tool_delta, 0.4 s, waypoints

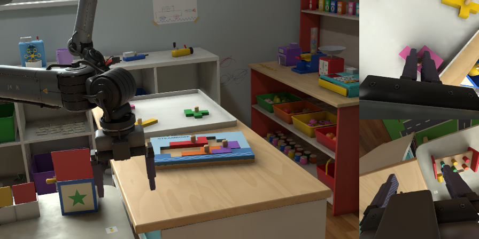R -132 427 895, 3 100 4, -99 3 -14, 94. L -239 480 1747, 56 69 -45, -62 0 -78, 14. Base. Camera 522, -2 31 95, 100 5 0

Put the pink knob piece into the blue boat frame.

R500500500 L534500471501500499487
